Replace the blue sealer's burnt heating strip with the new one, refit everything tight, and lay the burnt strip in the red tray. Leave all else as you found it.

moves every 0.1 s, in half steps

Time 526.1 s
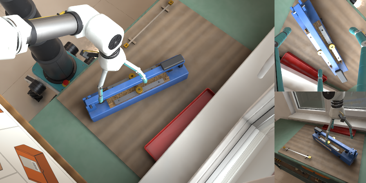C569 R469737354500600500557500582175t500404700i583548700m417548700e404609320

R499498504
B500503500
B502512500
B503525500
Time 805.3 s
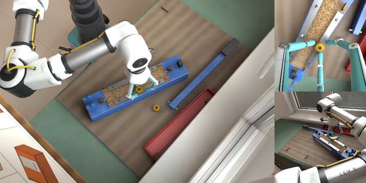C569 R488759352500600500555500416035t500476700i520512699m479512700e397702342

R499496504498346500500
R500496502498346500500e500502500
R500498502500346502500
R500498502500346502500
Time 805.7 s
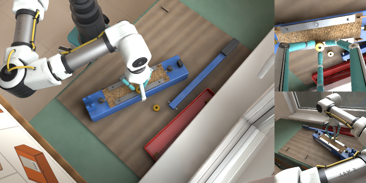C569 R488759352500600500599500489035t500476700i520512699m479512700e397702341

R499498504500346502500
R499498504500344500500e500502500
R499496504500344500500
R500496502500344500500
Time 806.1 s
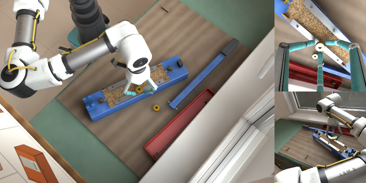C569 R488759352500600500571500571035t500476700i520512699m479512700e398703341

R500496502500346500500
R500498502500346500500e496502501
R499498504500346500500
R499496504498346500500
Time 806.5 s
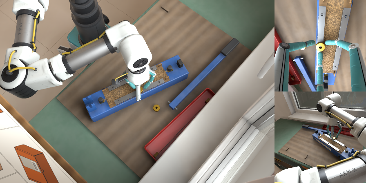C569 R488759352500600500490500599035t500476700i520512699m479512700e398703342

R499498504498346500500
R500498502500346500500e496502499
R500498502500346500500t500502500i499499500m502499500
R500496502500346500500t500505500i496497500m505497500
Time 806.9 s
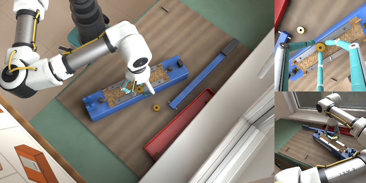C569 R487759352500600500416500555035t500476700i520512699m479512700e398703342

R499496504500348500500t500505500
R499496504500384500500t500505500i496498500m505497500
R499498504500436500500t500505500i499500500m505497500
R500498502500514500500t500505500m505497500e498496500
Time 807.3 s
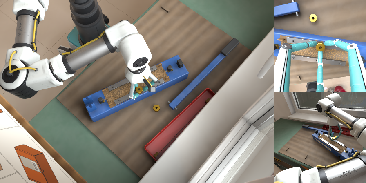C569 R487759352500600500401500488025t500482700i517510700m484509700e398704342

R500498502500582500500t500505498i493495497m507496497
R500498502500628500500t500511496i484490495m515492494
R500498502500648500500t500513495i480490493m517489492
R500498502500652500500e494496501
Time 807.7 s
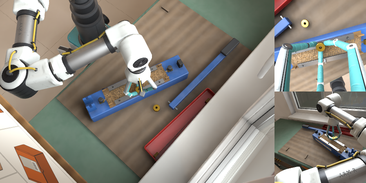C569 R488759352500600500410500543022t500484699i517508699m486509700e398704341

R499498504498654500500t500515495i479491492m519487492
R499496504498654500500t500516494i477490491m521486491
R499498504500654500500t500518493i474488489m523484489
R499498504500654500500i474489490e498498500
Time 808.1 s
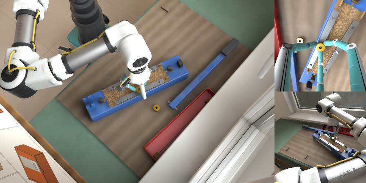C569 R487760352500600500476500597021t500484699i516508699m486509699e398703342

R499496504500656500500
R501496504500656500500
R501496504500656500500
R501496504500654500500e498496500
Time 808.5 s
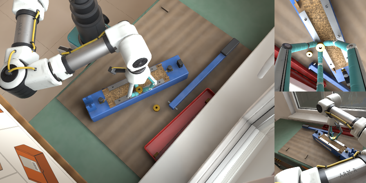C569 R487760352500600500561500579021t500484699i516508699m486508699e398703341

R501496504500654500500
R502496502500654500500i475491490
R502496502500654500500
R502496502500654500500e494498501
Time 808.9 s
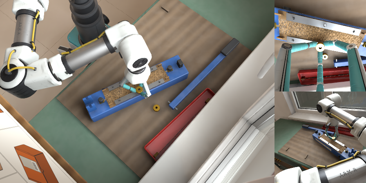C569 R487760352500600500600500503021t500484699i515508699m485508699e398702341

R502496502498656500500
R502496502498656500500
R502498502498656500500
R500496502500654500500e496496499
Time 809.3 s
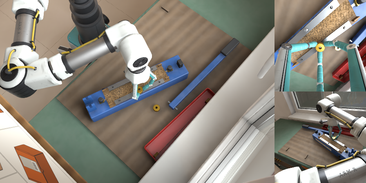C569 R487760352500600500565500424021t500484699i514509699m484508699e398702342

R500496502500654498500
R500496502500654498500
R500496502500656500500
R500496502500656500500e494496501
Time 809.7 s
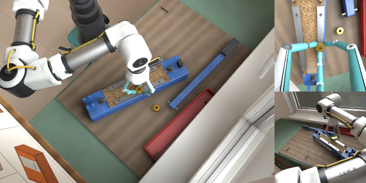C569 R488760352500600500482500402021t500484698i514509699m484508699e397702341

R500496502500652500500t500515495i480491493m522488491
R500496502498614500500t500506498i492496497m509495497
R499496504500566500500t500499500i501500500m499500500
R499496504500526500500t500499500i501501500m499500500
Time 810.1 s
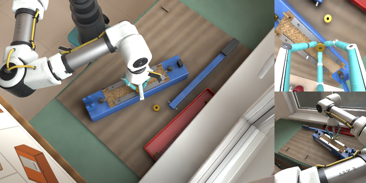C569 R488760352500600500423500436023t500483698i515509699m484509700e398701342

Rt500498500i501501500m498500500
Rt500498500i501501500m498500500
Rt500496500i502502500m497501500
R500498502t500497500
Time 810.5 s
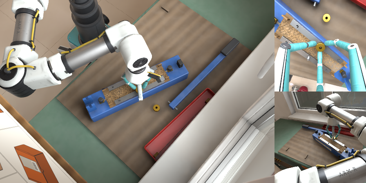C569 R488760352500600500421500439028t500480699i518511699m481509700e397701342

Rm498502500
Rt500499501i501500500
R500498502500496500500t500498501i502500500
R499498504500460500500m500501500
R499496504500412500500
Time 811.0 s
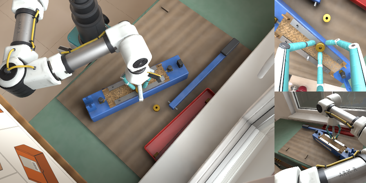C569 R488760352500600500424500435034t500477700i520512699m479511700e397701342

R499496504498372500500t500499500e498502500
R500496502498354500500
R500498502500348500500
R500498502500346500500
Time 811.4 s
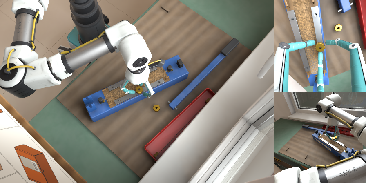C569 R488760352500600500491500400035t500476700i521512699m479512700e397702342

R499498504500346500500e500502500
R499498504500346500500
R499496504500346500500
R500498502500344500500e500502500
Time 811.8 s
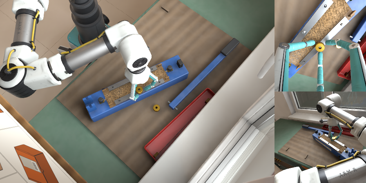C569 R488760352500600500571500430035t500476700i521512699m479512700e397702341

R500498502500344500500
R500498502500346500500
R499496504498346500500
R499496504498346500500e502502500
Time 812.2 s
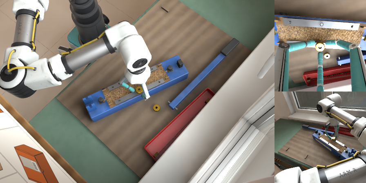C569 R488760352500600500599500511035t500476700i521512699m479512700e397703341

R499496504498346500500
R500498502500346502500
R500498502500346502500e500502500
R500498502500346500500
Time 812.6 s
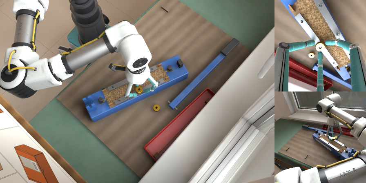C569 R487760352500600500554500584035t500476700i521512699m479512700e398703341

R499496504500346500500
R499496504500346500500
R500498502498344500500e500502500
R500498502500344500500
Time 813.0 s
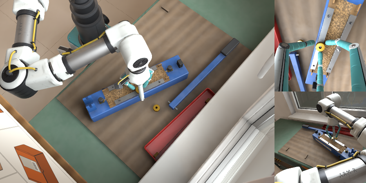C569 R488760352500600500469500595035t500476700i521512699m479512700e398704341

R500498502500346500500
R499496504500346500500t500502500i499499500m502499500
R499498504500346500500t500505500i496498500m505497500e494502501
R499496504500348500500t500505500
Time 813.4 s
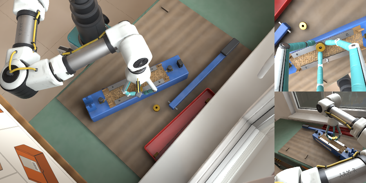C569 R488760352500600500406500535031t500478700i519511699m481511700e398704341

R500498502500386500500t500505500i496498500m505497500
R500498502500434500500t500505500i496498500m505497500
Rt500501500i496498500m501500500
Rt500504499i497498499m506497498
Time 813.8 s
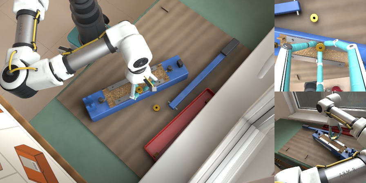C569 R488760352500600500401500486024t500482700i516510700m484508700e398704342

Rt500515494i483489493m521489491
Rt500523491i474484488m530484486
Rm529485487
Rt500523491i471483486m532484485
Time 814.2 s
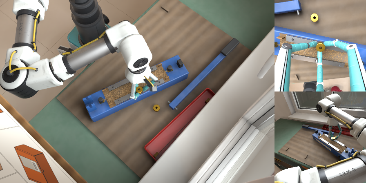C569 R488760352500600500401500485020t500484699i515509699m485507699e398704342

R500496502500518498500t500527489i466480483m536481482
R500496502500560498500t500529488i464479481m538480480
R498496502498602500500m538480481e496496499
R498496502498630500500t500528489
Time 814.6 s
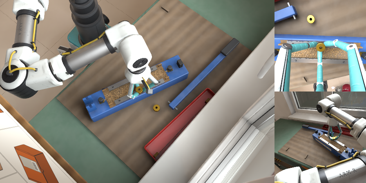C569 R488760352500600500401500512020t500485698i515509699m486507699e398704342

R498496502500640500500m538481481
R498496502500642500500
R498496502500642500500e500496500
R499496504500642500500
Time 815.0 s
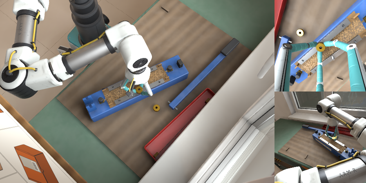C569 R488760352500600500439500580020t500485698i515509699m486507699e398704341

R499496504500644500500
R499496504500644500500
R499496504500642500500e498496500
R499496504500642500500
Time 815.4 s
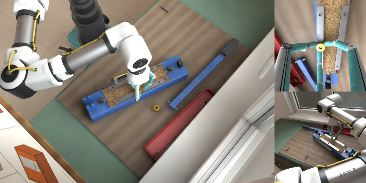C569 R488760352500600500517500598020t500484698i515509699m486507699e398703341

R499494506500642500500t500522492i470482486m532486486
R499494506500644500500t500520493i472483487m530487487
R501496506500644500500
R501496506500644500500t500524491i468482485m533485485e496496501
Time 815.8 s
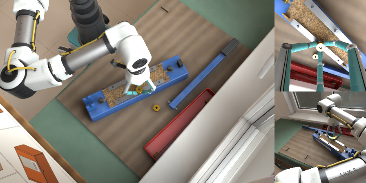C569 R487760352500600500584500554020t500484699i516508699m486507699e397703341

R501496506500642500500t500527489i465480482m536483482
R501494504500642500500t500528489i463480481m538482481
R503496505500642500500
R503494505500642500500
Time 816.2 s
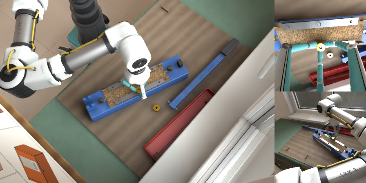C569 R487760352500600500597500476020t500484698i515508699m486507699e397702342

R503494505500634500500e498496500
R503494505500608500500
R504494503498584500500
R504494503498566498500i461485481m535476481
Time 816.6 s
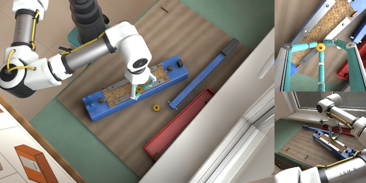C569 R487760352499600500561501421020t500485698i517504698m489512699e398702342

R504494503498560498500i459488481m533474481
R504494503500558498500i458491481m531471481
R504494503500558500500i457494481m530469481
R504494501500558500500i457495481m529468481
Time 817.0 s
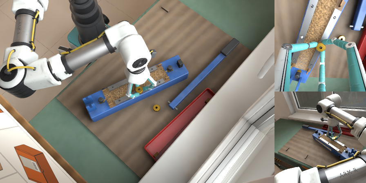C569 R487760352500600500531500405020t500485698i517502698m490513699e397702342

R504494501498558500500i456496481m529467481
R502494500498558498500i456497481m528466480e492496500
R502494500498554498500i455498481m528465480
R502494500500542498500t501527489i455499481m527463480
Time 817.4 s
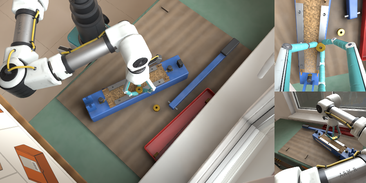C569 R487760352500600500499500400019t500485698i517502698m490513699e397702342

R500498502500494500500
Rt501526490i454501481m526461480
Rt501526490i454502481m525460480
hold
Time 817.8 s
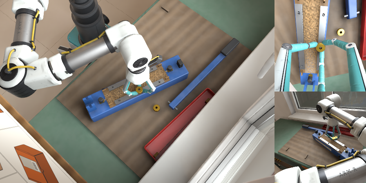C569 R487760352500600500502500400019t500485698i516504698m488512699e398702342

Rt501526490i455502481m527460479
Rt501521492i462499485m525469484
Rt500508498i487498496m510488496
Rt500499500i501500500m500501500
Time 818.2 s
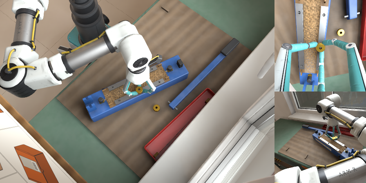C569 R487760352500600500503500400020t500485698i516504698m488512699e397702342

Rt500499500i501501500m499500500
Rt500499500i500502500m498500500
R499498504500502500500t500498500i500502500m497500500
Rt500495500i503505500m494502500
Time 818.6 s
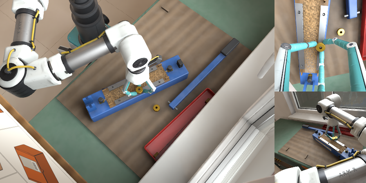C569 R487760352500600500502500400026t500482698i519504699m485513699e397702342

Rt500493500i504508500m493501500
R500496502t500495501i503509501m494500500
Rt500497501i501505501m497498500
R500486502i500501501
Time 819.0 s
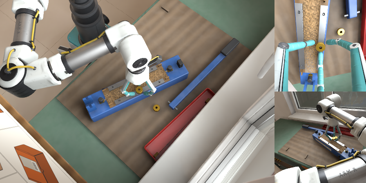C569 R487760352500600500501500400038t500475699i523513699m478513700e397702342

R499470504
R504458501500486500500
R509458494498464500500
R519464488500434500500
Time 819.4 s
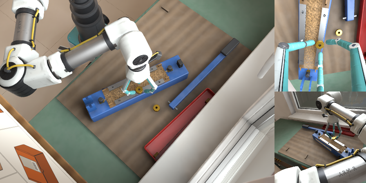C569 R488754352500600500512500401038t500475699i522512700m478513700e398700342

R526472481500406500500
R533478478500386500500e533496501
R536484475498376500500e535496501
R536490475498372500500e530498502
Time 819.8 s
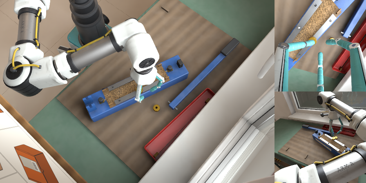C569 R493751347500600500569500428038t500475699i522512700m478513700e403699342

R536498475498370500500e532504503
R534510472500370500500e530510502
R536524473500370500500e530516502
R534548474500378500500e524524503
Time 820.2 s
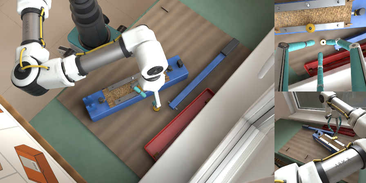C569 R500754343500600500600500494038t500475699i522512700m478513700e409700342

R531572480498390500500e522532503
R522584484498416500500e512536502
R512580490498446500500
R507558497
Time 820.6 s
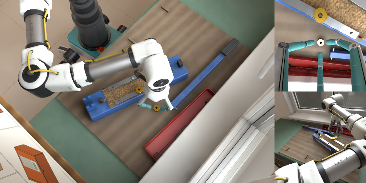C569 R503767339500600500592500539038t500475699i522512700m478513700e412705343

R502532502498490498500
hold
hold
R500498502500500500500
